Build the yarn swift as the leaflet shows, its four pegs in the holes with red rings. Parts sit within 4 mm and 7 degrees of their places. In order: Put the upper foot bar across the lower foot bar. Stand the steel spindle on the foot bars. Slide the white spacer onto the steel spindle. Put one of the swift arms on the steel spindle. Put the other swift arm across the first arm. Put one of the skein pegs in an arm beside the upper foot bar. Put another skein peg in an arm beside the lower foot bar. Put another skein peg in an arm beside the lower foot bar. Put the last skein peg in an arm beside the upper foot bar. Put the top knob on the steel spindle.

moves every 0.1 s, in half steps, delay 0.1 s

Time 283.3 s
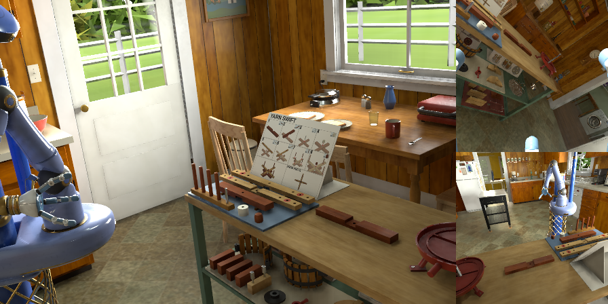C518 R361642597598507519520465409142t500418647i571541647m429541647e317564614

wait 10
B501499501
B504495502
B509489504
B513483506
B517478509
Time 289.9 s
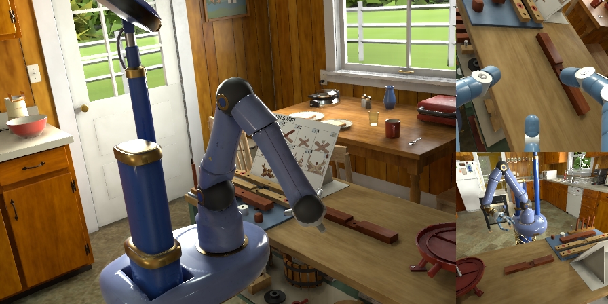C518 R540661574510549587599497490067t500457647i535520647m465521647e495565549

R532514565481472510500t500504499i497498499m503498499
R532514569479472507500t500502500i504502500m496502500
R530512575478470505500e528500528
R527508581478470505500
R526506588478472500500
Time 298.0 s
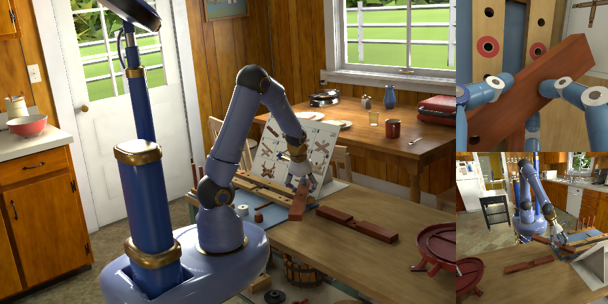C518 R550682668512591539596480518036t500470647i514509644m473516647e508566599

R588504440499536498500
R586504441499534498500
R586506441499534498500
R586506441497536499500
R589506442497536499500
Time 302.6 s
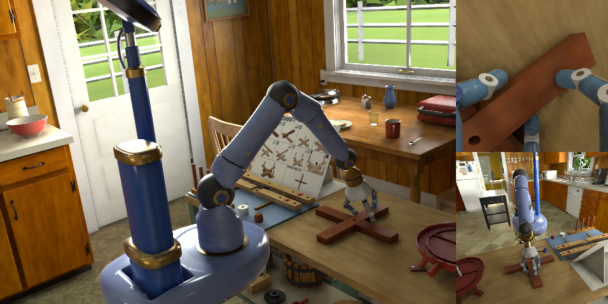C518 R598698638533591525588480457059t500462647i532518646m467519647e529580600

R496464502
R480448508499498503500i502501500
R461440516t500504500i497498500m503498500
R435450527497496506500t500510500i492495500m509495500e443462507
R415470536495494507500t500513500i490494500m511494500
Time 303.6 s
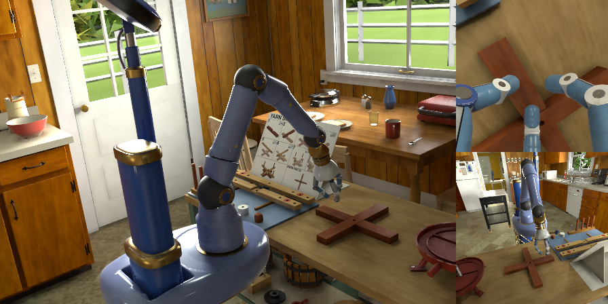C518 R569682649524595522592485464032t500476647i520512647m478512647e505566604

R403486540493492508500t500501500i498499500m502499500
R403486540493492508500
R402486538493492508500
R402486541493494508500m499500500
R402486541492494511500
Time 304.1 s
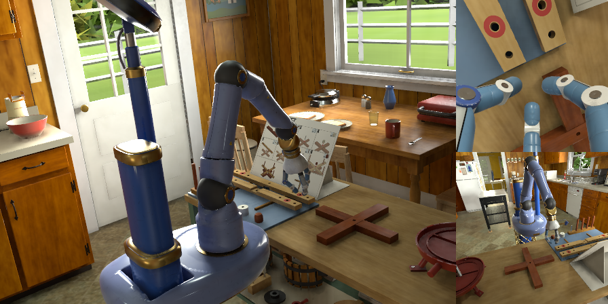C518 R545679658517597517595488471025t500479647i518510646m482510647e492562605

R403486540492492511500
R402486538493492508500
R401486539493492508500
R402486541493492508500
R405488539493494508500
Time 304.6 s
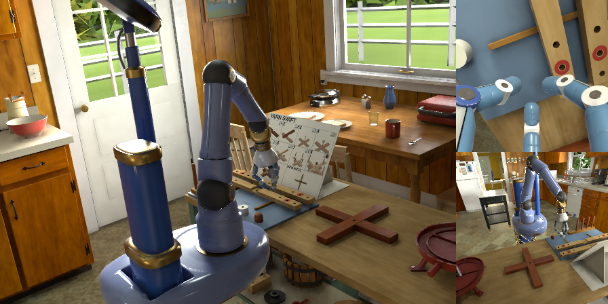C518 R515675669509599511597493478026t500479647i518511647m482510647e483561606

R402488538493494508500
R402486541493492508500
R403488540492492506500
R409492537492494506500
R420498533495494507500
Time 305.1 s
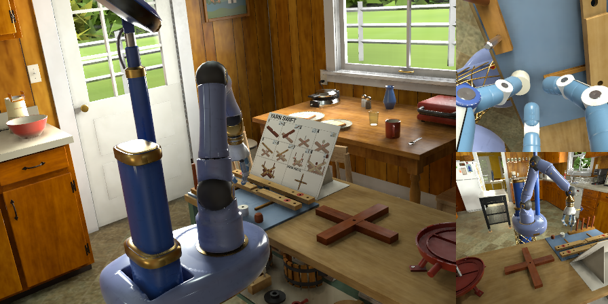C518 R489672679503600504599498485026t500479647i518511647m482510647e478562611

R444508523497496506500
R471518513497498504500
R488514507
hold
hold
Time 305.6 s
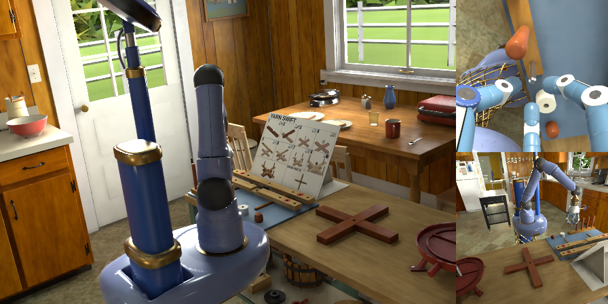C518 R476674684500600500599500488026t500479647i518511647m482510647e476565617

hold
hold
hold
R502510499
R503522501t500504500i498499500m503499500
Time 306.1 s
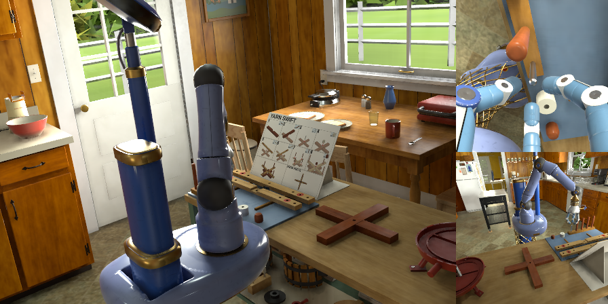C518 R476674684499600500599501488026t500479647i518511647m482510647e476565617

R503532501499500498500t500506500i496498500m505498500
R502536499t500506500i496497500
R501532497t500506500i496497500m505497500
R502524499t500506500i496497500m505497500
R500512500t500506500i495498500m505497500
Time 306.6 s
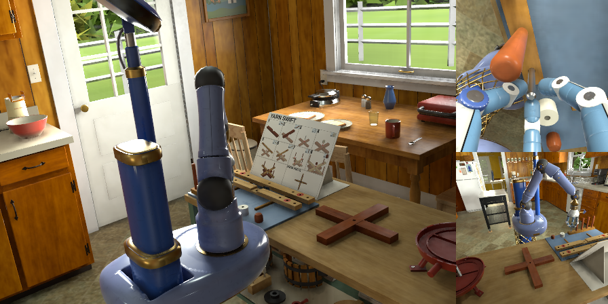C518 R476682684500600500599500488014t500487647i514508647m487508647e476567622

Rt500506500i495498500m505497500
Rt500506500i495497500m505497500
Rt500504498i495497497m506496497
Rt500510493i487492491m513492490
Rt500515489i480488485m520488484
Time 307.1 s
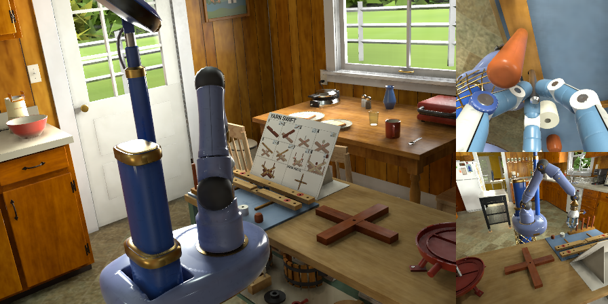C518 R476683684500600500599500488006t500491648i511506648m490506648e476568622

R500498500t500516490i480489486m520489485
R500482500t500515491
R503466496
R520450487
R542446476
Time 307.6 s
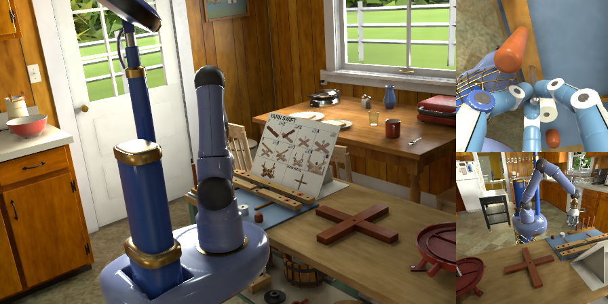C518 R477678684500600500599500488003t500492646i510505646m491505646e476566620

R567462465
R585486455
R594498451
R595500448
R595500448
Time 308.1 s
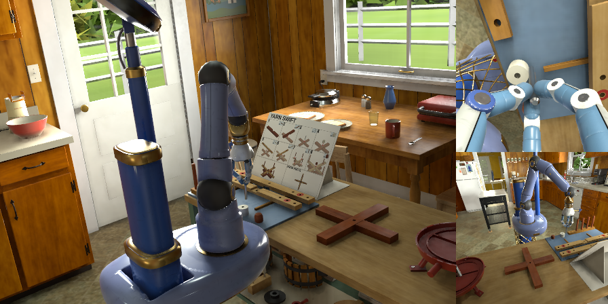C518 R497672673500600500599500488003t500492646i510505646m491505646e481562610

R596500450
R595502448
R595502448
R596500450
R596500450
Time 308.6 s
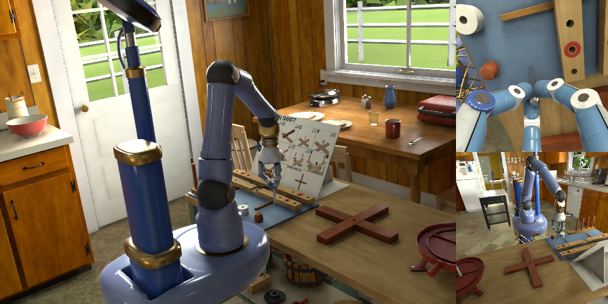C518 R523673659500600500599500488003t500492646i510505646m491505646e487561605

R595502448
R593502449
R593500449499498498500
R595500448
R595500448
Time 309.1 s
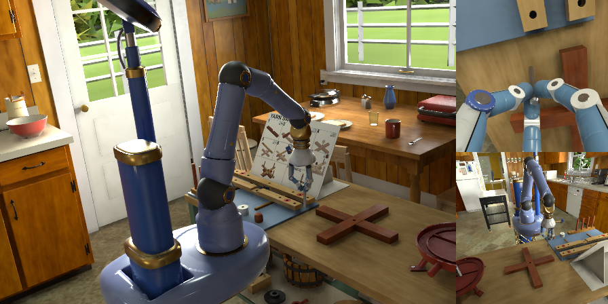C518 R548673646499600500599501489003t500492646i510505646m491505646e496563605

R594502451
R594502451
R593502449t500514492i480490487m520490487
R588504452
R577510457
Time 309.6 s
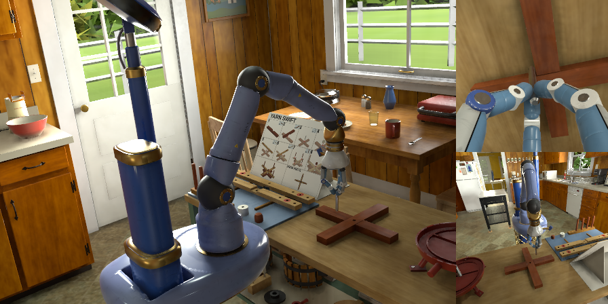C518 R574674633499600500599501489003t500492646i510505646m491505646e509568605

R552518470
R528522485
R511514494
R504504498499500498500
Ri479491486
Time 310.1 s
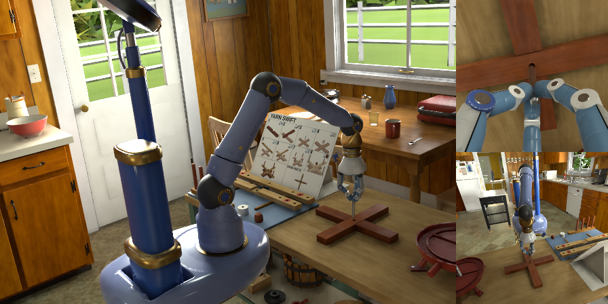C518 R584678627500600500599500489003t500492646i510505646m491505646e518573605

hold
hold
R497500499501500497500
R497502499
R497504499501500497500
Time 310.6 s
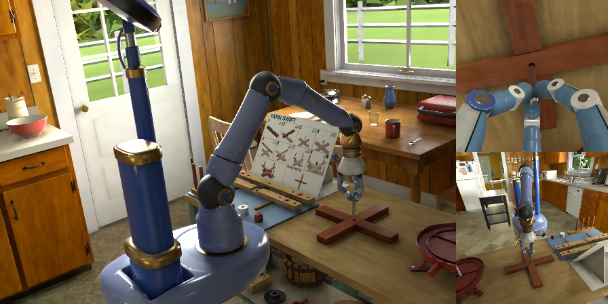C518 R584678627501600500599499489003t500492646i510506646m491505646e517573605

R499504498503500496500
R499504498503500496500
R497504499501500497500
R497506499501500497500
R497506499501500497500
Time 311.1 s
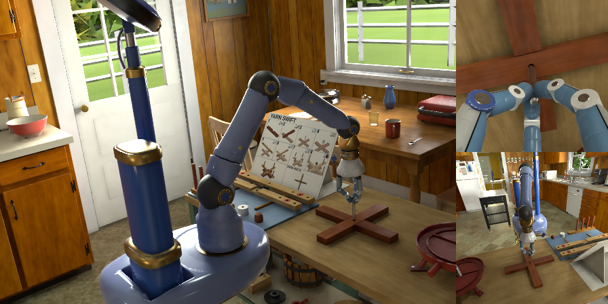C518 R583679627504600501599497489003t500492646i510506646m491505646e516572605

R499508498
R500510500
R500510500
R500510500
R500510500
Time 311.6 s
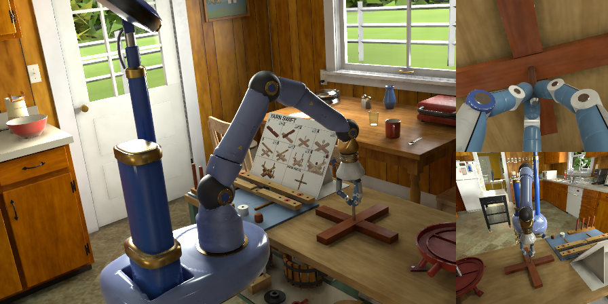C518 R583682627505600502599496489003t500492646i510506646m491505646e517573605

R500510500
R500508500
R500508500
R500510500m521491486
R500510500
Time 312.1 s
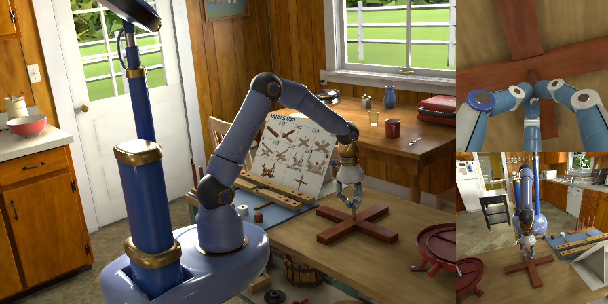C518 R583684627505600502599496489003t500492646i510506646m491505646e518574606

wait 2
Rt500510494i484493490m516493490
Rt500503498i494497497m506497497
Rt500499500i501500500m499500500
Rt500499500i501500500m499501500
R500502500t500498500i501501500m499501500
Rt500498500i501501500m498501500
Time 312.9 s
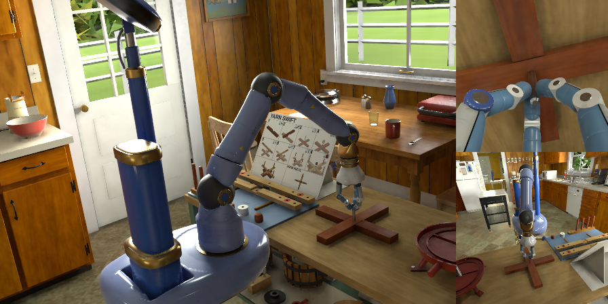C518 R583685627505600502599496489008t500491646i512506647m489507647e518574606

Rt500494500i504503500m496502500
Rt500494500m496502500
Ri502502500m498501500
Ri500501500
Ri499500500
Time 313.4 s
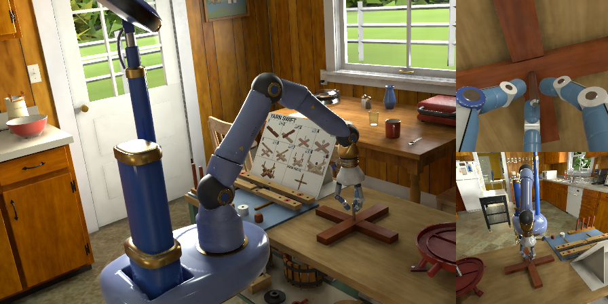C518 R583686627504600502599496489018t500484646i515509647m486509647e519574606

hold
Ri500499500
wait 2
R500482500t500495500i503502500m496502500
R496462502
R478446509
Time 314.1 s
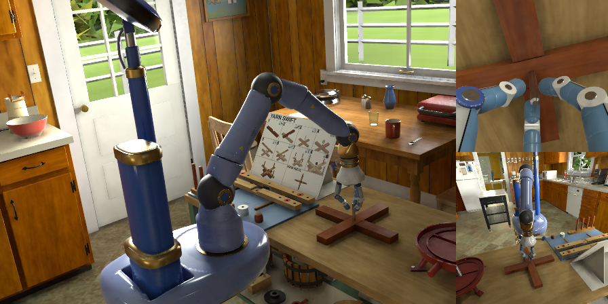C518 R583684627505600502599496489019t500483646i515509647m485509647e518574606

R457444521
R429466533501502502500
R408494540499504503500
R401510543
R399512544499502503500
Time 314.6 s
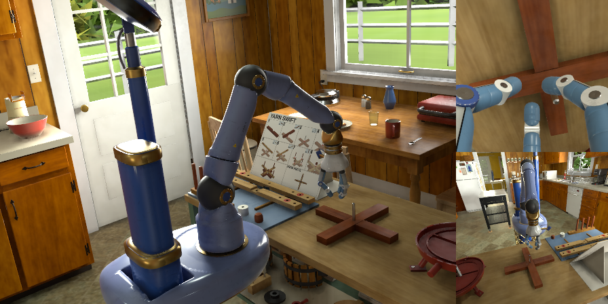C518 R569675633505600502599496488026t500479646i518510647m482511647e505566604

R399512544499504503500
R400512546500504504500
R400512546
R401512543499502503500
R399510544499504503500
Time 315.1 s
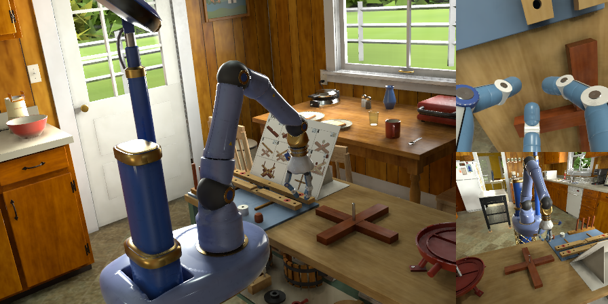C518 R542678645503600501599497485026t500479646i518510647m482511647e494562604

R400510546
R401512543500502504500
R399512544500502504500
R399512544
R401512543501502502500t500502500i498499500m503499500
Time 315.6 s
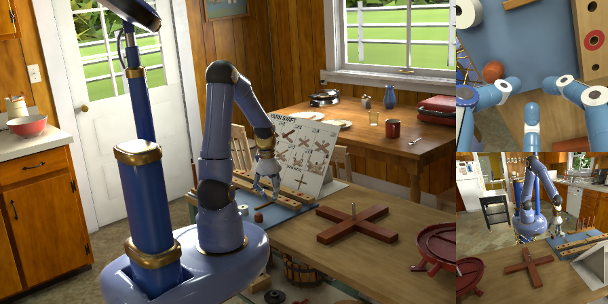C518 R515681657502600500598498483026t500479646i518510647m482511647e485561606

R406516540499504503500t500504500i497498500m504498500
R416518538t500500501i499499499m501499499
R444522527t500506498i491495496m509495496
R471524513t500502500i499499500m501499500
R489518506t500505498i495497498m505497498
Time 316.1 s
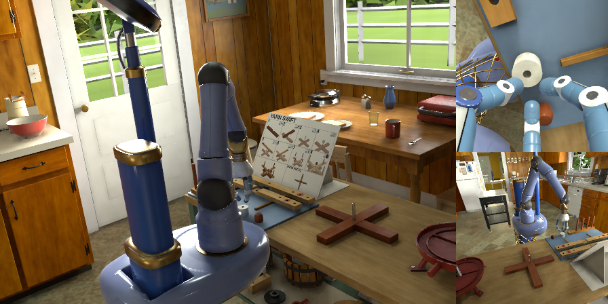C518 R492686666501600499598499481019t500481646i515508645m486508645e480563613

Rt500509496i490494494m510494494
Rt500499501i502501501m498501501
R502498499501500502500i505503503
hold
hold
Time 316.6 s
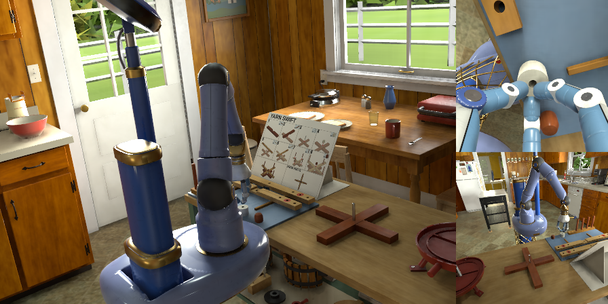C518 R490688667500600500598500481011t500485646i511506645m489506645e480564615

Rt500496500i504502501m496502501
Rt500491500i508505500m492505500
Rt500486500i512507500m488507500
Rt500484500i514508500m485509500
hold
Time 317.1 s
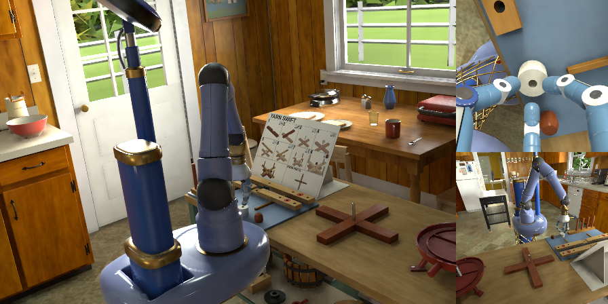C518 R491688667500600500598500481032t500475647i520512646m480512646e480564615

hold
Ri503502500
hold
hold
hold
R502510499
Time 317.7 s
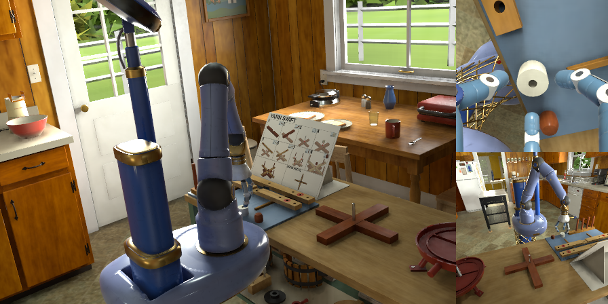C518 R491688667500600500598500481056t500464646i531518647m469518646e480564615

R502520499500502500500t500502500i498499500m502499500
R502530499t500508500i493496500m507496500
R500534500t500512500i490494500m510494500
R500528500t500512500i490494500m510494500
R500520500502500499500t500502499i497498499m502499499
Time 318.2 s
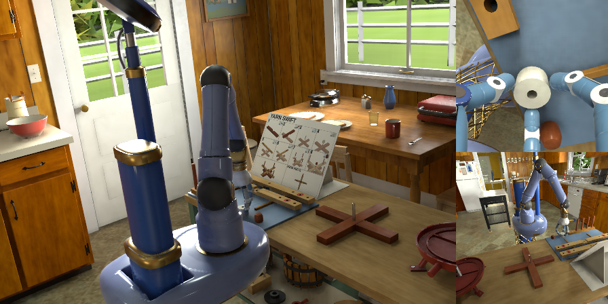C518 R491695667500600500598500480039t500473647i524514647m475514647e481566619

R502510499t500508497i489494496m510494496
R502504499t500515493i480489490m520489490
hold
Rt500513495i483491492m518490492
hold
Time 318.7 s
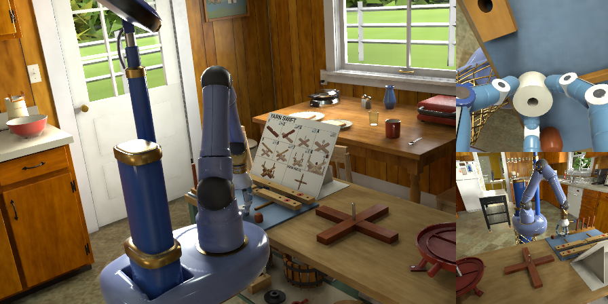C518 R491697667500600500598500480032t500477645i521511646m478512646e481567621

hold
R502484499
R509468495
R535460484
R564458471
R584466462
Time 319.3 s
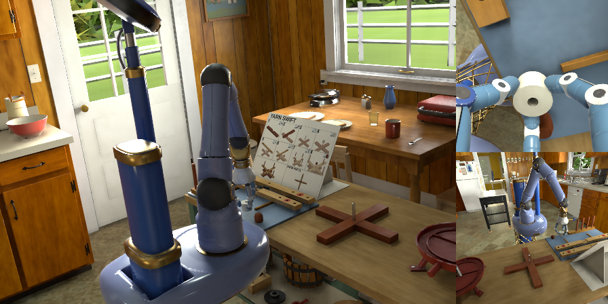C518 R496690665500600501598500480032t500477646i521511646m478512646e482565616

R592474460t500514494i481491491m519489491
R596480459t500516493i479490489m521487489
R598480458t500518492i476489487m524486487
R598480458t500519491i475488486m525485485
R598478458
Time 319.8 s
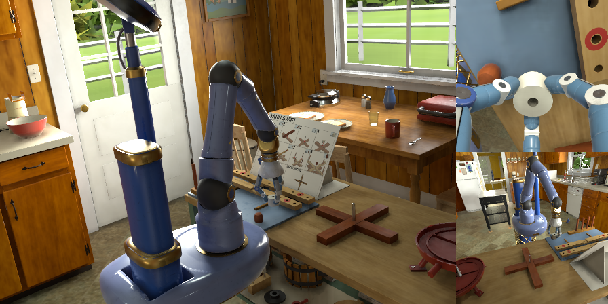C518 R521683654500600501598500480031t500477646i520512646m478512646e489562608

R598480458t500518491
R598480458
R598480458
R596480459
R596480459
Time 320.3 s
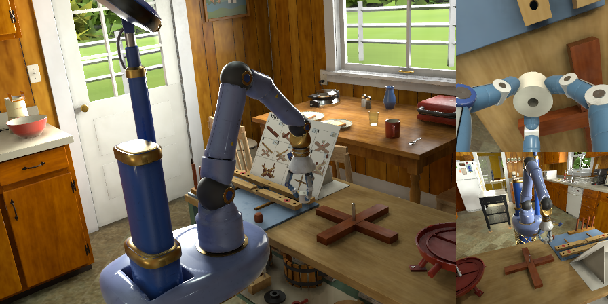C518 R547678643500600501598501480031t500478645i520512646m478512646e497563605

R596480459
R597480456
R595480457
R590484461
R580490467
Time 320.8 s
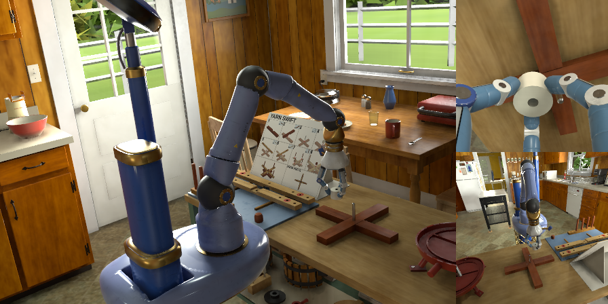C518 R573673632499600501598501480031t500478645i520512646m478512646e508568604

R555504476
R530516484
R512514493499498498500
hold
hold
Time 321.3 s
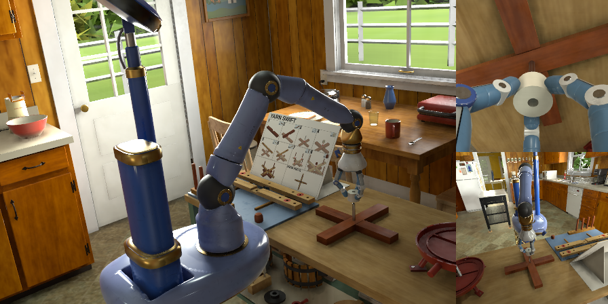C518 R584674627500600500598500480031t500478645i520512646m478512646e517572604

hold
hold
R498504501
R497508499
R497510499499500498500
R500510500
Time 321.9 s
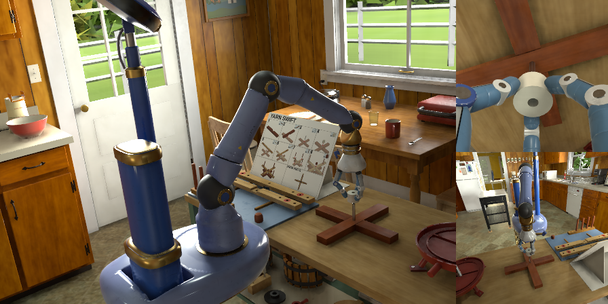C518 R584675627500600500598500480031t500478645i520512646m478512646e517573605

R500510500
R500510500
R500508500
R500508500
hold
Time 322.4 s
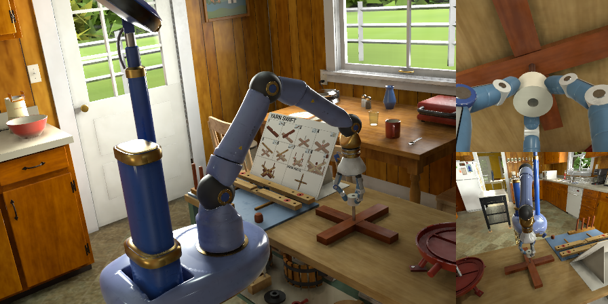C518 R584678627501600500598499480031t500478645i520512646m478512646e517573605

hold
hold
R500512500
R500526500
R500538500
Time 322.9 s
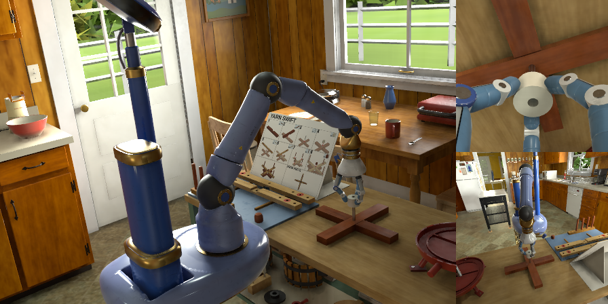C518 R584680627501600500598499480031t500478645i520512646m478512646e518574606

R499542498i475489486m526486485
R499544498
R500542500
R500530500
R500520500
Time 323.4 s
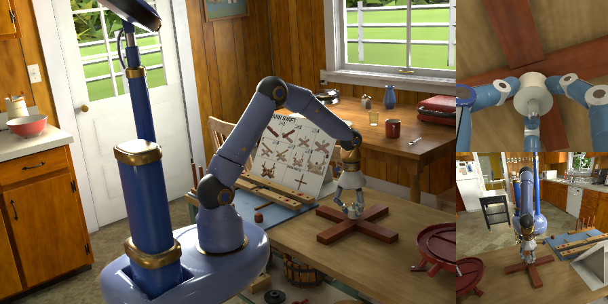C518 R584691627501600500598499480031t500478645i520512646m478513646e522578608

hold
R500502500
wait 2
Rt500509496i487494494m514492494
Rt500499500i499500500m501500500
Ri501500500m499500500
Rt500499500i501501500m499501500
Rt500499500i501501500m499501500
Rt500498500i502501500m498501500
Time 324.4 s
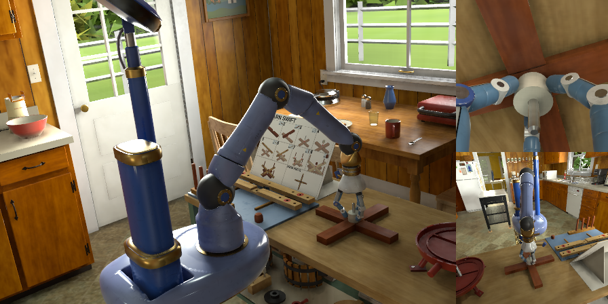C518 R584693627501600500598499480035t500476645i522513646m476514646e523579608

Rt500496500i503502500m497502500
hold
Rt500496500i503502500
Rt500497501
Ri502501500
Rt500498501
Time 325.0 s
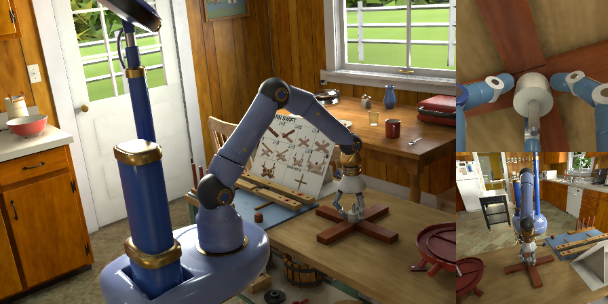C518 R584694627501600500598499480046t500469646i527516646m473516646e524579608

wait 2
R500482500t500495500i504502500m496502500
R501460502t500497500i503501500m497501500
R497432506500498500500
R488414515500494500500
R468416537504486498500
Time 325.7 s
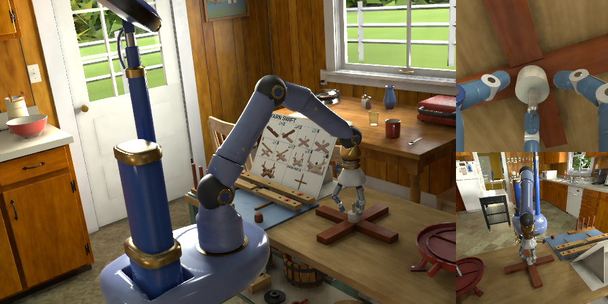C518 R584688628501600500598499481053t500465647i530517646m470517646e520576607

R448434559505478497500
R434460571507470496500
R427482579507466496500
R424496583510466497500
R425500585510466497500
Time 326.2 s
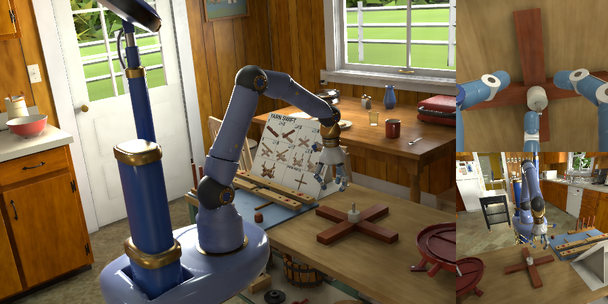C518 R569671643504600505600496503053t500465647i530517646m470517646e506567605

R426500582510466497500
R426500582511466499500
R426500582511466499500
R426500582511466499500
R426500582512466501500
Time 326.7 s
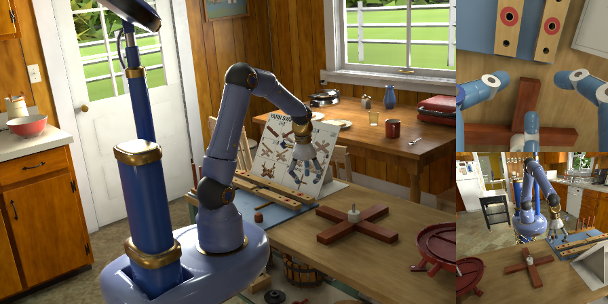C518 R549671666504599515594491533053t500465647i530517646m470517646e500565607

R426500582510466502500
R427500584510466502500
R426500582511466503500
R426500582513466502500
R426502582511466503500
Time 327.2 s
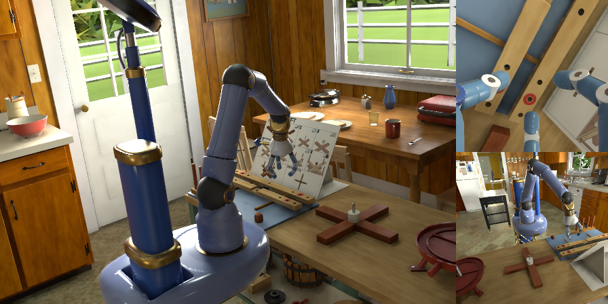C518 R529671688497597524579488560053t500465647i530517646m470517646e498567613

R427506584511466503500
R428510583512466505500
R429520580512468505500
R433530578509468504500
R441548567509472504500
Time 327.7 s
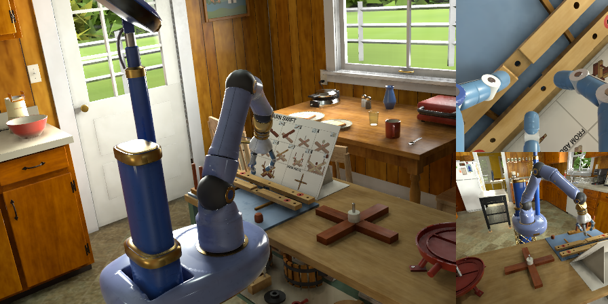C518 R508673710485594530557484580053t500465647i530517646m470517646e500573624

R454560554507478505500
R474554532505488502500
R490542515503494501500
R498524501
hold
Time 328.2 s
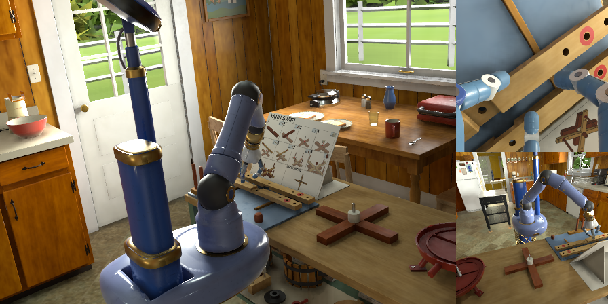C518 R497686722477592531543482588053t500465647i530517646m470517646e503584635

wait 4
R502500499
hold
hold
R500498500
hold
R500500500
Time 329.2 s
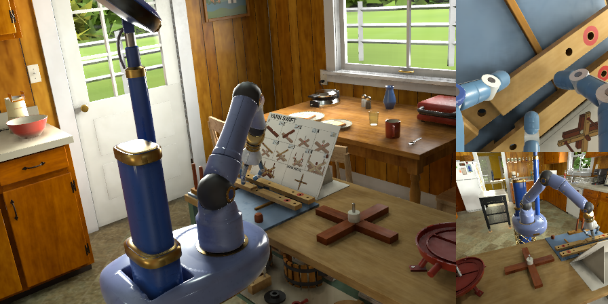C518 R498687722477592531543481588053t500465647i530517646m470517646e504585636

R499508498
R498516496502500499500
R499524498
R500528500t500503500i498499500m502499500
R502526499t500508500i493497500m507497500
